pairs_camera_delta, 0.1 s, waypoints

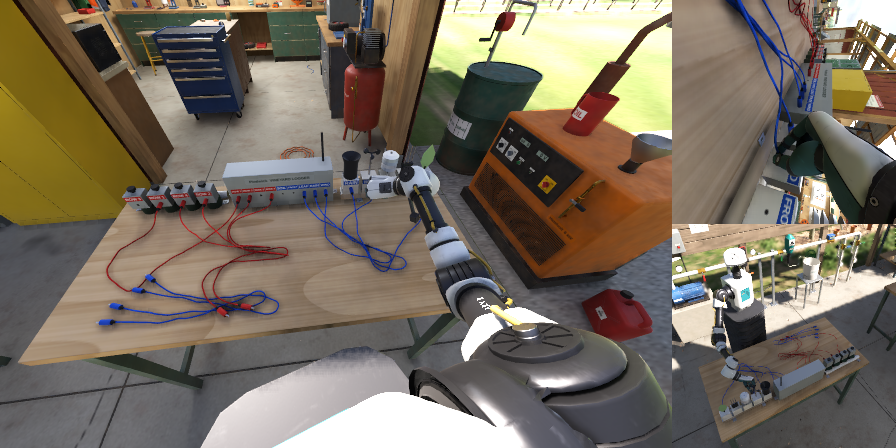R 135 -117 860, -10 -12 99, -99 9 -9, 0, tips 17 39 125, 17 56 126, 7 44 65, -10 41 58, -21 41 53. Base. Head -22 48. Camera 635, 0 -66 -75

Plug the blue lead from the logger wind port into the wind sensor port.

position x=+0 y=-10 z=+6 rotation rx=+0.4 ry=+0.1 rz=+0.1 thumb thumb_x=-1 thumb_y=+14 thumb_z=-5 index index_x=+1 index_y=-14 index_z=-5 middle middle_x=+0 middle_y=+0 middle_z=-1 ring ring_x=-1 ring_y=+1 ring_z=-1 little little_x=+0 little_y=+1 little_z=-2 | base forward=+0 left=-1 turn_left=+0.0 | head pan=+0.3 tilt=-0.1
